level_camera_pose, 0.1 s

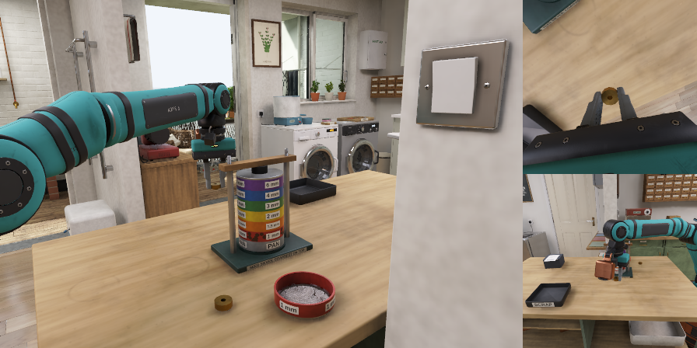R -131 238 893, 0 100 0, -96 0 -29, 27. Base. Camera 342, -1 23 97, 100 2 0
R467560473500600500404500471027 B500500500

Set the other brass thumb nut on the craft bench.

R464572475500600500400500499016
